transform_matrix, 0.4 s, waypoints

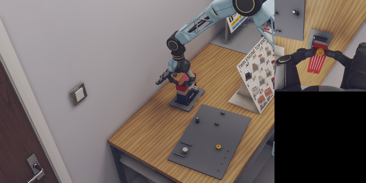R 794 20 156, 0 -1 -100, 94 34 0, 32, tips 0 -29 158, 30 122 160, 0 27 160, -30 119 162. Camera -174 1180 1424, 58 -50 -65, -73 -66 -14
matrix: -0.341 0.940 0.002 0.794 0.940 0.341 -0.006 0.020 -0.006 0.000 -1.000 0.156; gripper: 0.032; thumb: 0.000 -0.029 0.158; index: 0.030 0.122 0.160; middle: 0.000 0.027 0.160; ring: -0.030 0.119 0.162

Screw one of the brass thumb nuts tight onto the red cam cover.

matrix: -0.647 0.763 0.003 0.794 0.763 0.647 -0.005 0.020 -0.006 -0.001 -1.000 0.156; index: 0.030 0.126 0.156; middle: 0.000 0.026 0.160; ring: -0.030 0.124 0.156
